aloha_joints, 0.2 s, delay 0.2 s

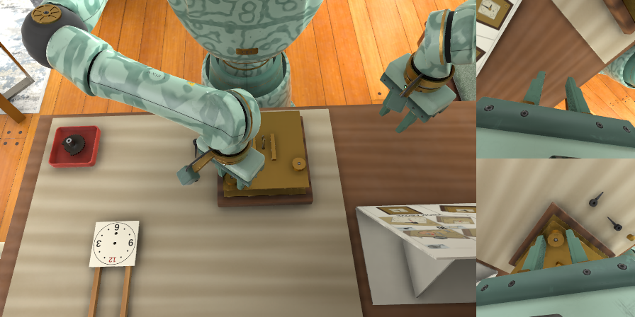R joints 111 15 -98 84 -115 102 75, 559 -40 96, 0 -1 -100, -62 -79 1, 36. L joints 128 63 -110 122 -113 102 -35, 458 282 132, 1 -1 -100, -86 -51 0, 36. Torso joints 189. Base. Camera 818 -18 706, -44 -2 -90, 2 100 -3
[2.237, 1.098, -1.915, 2.123, -1.973, 1.783, -0.605, 0.33, 1.944, 0.258, -1.717, 1.460, -2.015, 1.772, 1.303, 0.32, 0.189, 0.000, 0.000, 0.000]

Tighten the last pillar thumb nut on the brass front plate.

[2.238, 1.098, -1.915, 2.123, -1.973, 1.783, -0.605, 0.33, 2.004, 0.246, -1.799, 1.457, -1.913, 1.694, 0.374, 0.32, 0.189, 0.000, 0.000, 0.000]
